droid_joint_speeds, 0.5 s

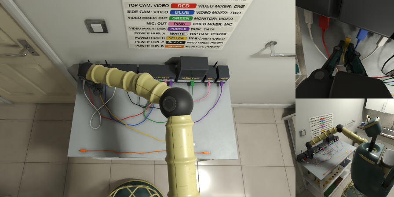R joints 107 3 56 76 -63 -64 65, 814 150 49, 1 0 -100, -5 -100 0, 13. Torso joints 611. Base. Camera 371 -115 1119, 33 -1 -94, -4 -100 0

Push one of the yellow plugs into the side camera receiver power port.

[-0.01, -0.01, 0.00, -0.04, 0.01, -0.01, -0.03, 1.00, 0.000, 0.000, 0.000, 0.000]
